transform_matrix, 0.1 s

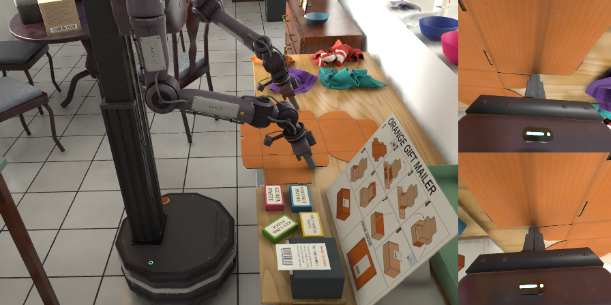R 523 -218 757, 44 1 -90, -2 100 0, 0. L 515 171 758, 44 1 -90, -2 100 0, 0. Base. Camera 313 -1296 1560, -4 82 -57, 100 2 -4
right matrix: -0.896 -0.016 0.443 0.523 -0.014 1.000 0.007 -0.218 -0.443 0.000 -0.897 0.757; gripper: 0.000
left matrix: -0.899 -0.017 0.438 0.515 -0.014 1.000 0.010 0.171 -0.438 0.003 -0.899 0.758; gripper: 0.000
base: 0.000 0.000 0.000

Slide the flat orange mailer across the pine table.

right matrix: -0.911 -0.015 0.413 0.498 -0.014 1.000 0.007 -0.209 -0.413 0.001 -0.911 0.756; gripper: 0.005
left matrix: -0.912 -0.017 0.410 0.491 -0.015 1.000 0.009 0.181 -0.410 0.003 -0.912 0.756
